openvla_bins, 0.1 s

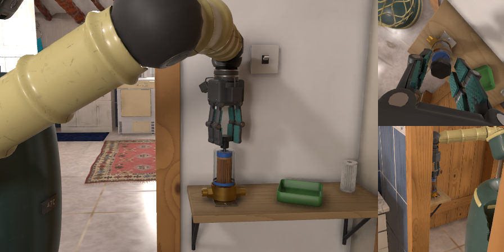R 93 27 965, -1 99 17, 88 -8 48, 47. Camera 1194, 0 -98 -18

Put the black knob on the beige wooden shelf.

128 128 128 128 170 136 107
